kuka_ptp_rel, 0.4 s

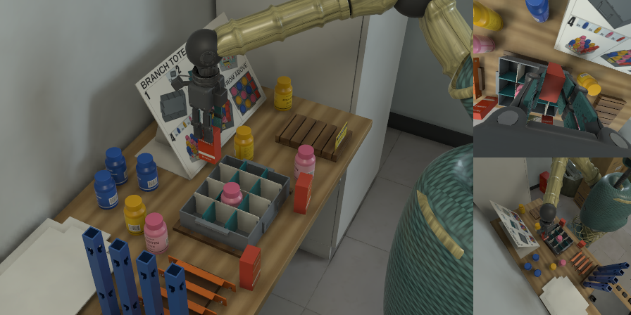R joints 129 -6 68 81 -46 -75 42, 635 317 197, 0 1 -100, 52 -85 -1, 31. Torso joints 466. Base. Camera -461 813 1187, 66 -34 -67, -47 -88 -1

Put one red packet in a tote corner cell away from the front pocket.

PTP_REL {A1 0.87, A2 5.15, A3 -0.82, A4 7.31, A5 -1.05, A6 2.12, A7 -0.46}
GRIP(29.9)
